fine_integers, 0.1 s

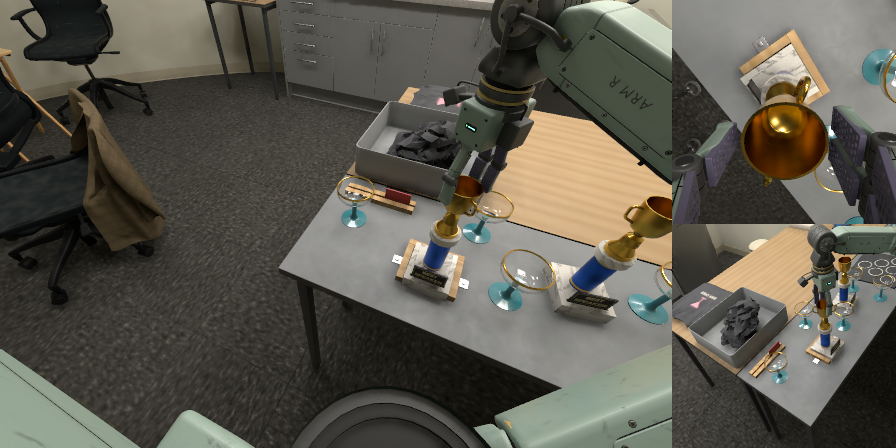R 661 2 1015, 0 0 -100, 83 -56 0, 69. Base. Camera 227 34 1338, 61 29 -74, 43 -90 0
66147,196,101473,27696,14774,38,6936,0,0,0

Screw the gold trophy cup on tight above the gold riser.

66158,179,101511,27748,14677,37,6934,-3,-15,0
